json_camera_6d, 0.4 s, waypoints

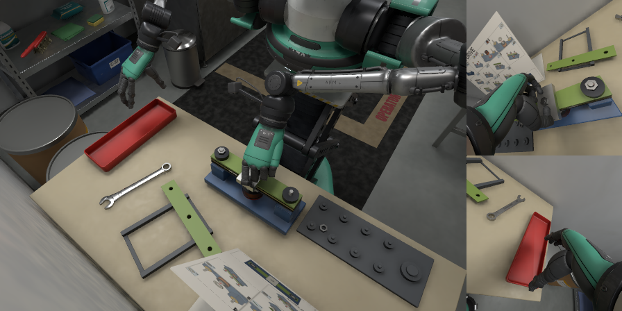R -259 -182 876, 4 60 80, -74 55 -38, 96, tips 15 -12 123, 21 106 124, 4 106 125, -13 107 122, -28 104 102. L 52 43 701, 4 60 80, 42 -74 53, 18, tips 18 -25 107, 17 -72 107, 6 -44 69, -10 -41 61, -22 -40 55. Base. Camera 1542, -3 -60 -80
{"right": {"position": [-0.259, -0.182, 0.876], "rotation": [0.670, 0.573, -0.471, -0.741, 0.555, -0.379], "gripper": 0.096, "thumb": [0.015, -0.012, 0.123], "index": [0.021, 0.106, 0.124], "middle": [0.004, 0.106, 0.125], "ring": [-0.013, 0.107, 0.122], "little": [-0.028, 0.104, 0.102]}, "left": {"position": [0.052, 0.043, 0.701], "rotation": [-0.906, -0.315, 0.282, 0.420, -0.738, 0.527], "gripper": 0.018, "thumb": [0.018, -0.025, 0.107], "index": [0.017, -0.072, 0.107], "middle": [0.006, -0.044, 0.069], "ring": [-0.010, -0.041, 0.061], "little": [-0.022, -0.040, 0.055]}, "base": [0.000, 0.000, 0.000]}

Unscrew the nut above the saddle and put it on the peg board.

{"right": {"position": [-0.259, -0.182, 0.876], "rotation": [0.671, 0.574, -0.470, -0.741, 0.555, -0.379], "gripper": 0.096, "thumb": [0.015, -0.012, 0.123], "index": [0.021, 0.106, 0.124], "middle": [0.004, 0.106, 0.125], "ring": [-0.013, 0.107, 0.122], "little": [-0.028, 0.104, 0.102]}, "left": {"position": [0.050, 0.044, 0.701], "rotation": [-0.303, -0.757, 0.579, 0.952, -0.264, 0.153], "gripper": 0.016, "thumb": [0.018, -0.024, 0.107], "index": [0.017, -0.070, 0.108], "middle": [0.006, -0.043, 0.074], "ring": [-0.010, -0.041, 0.064], "little": [-0.021, -0.039, 0.059]}, "base": [0.000, 0.000, 0.000]}
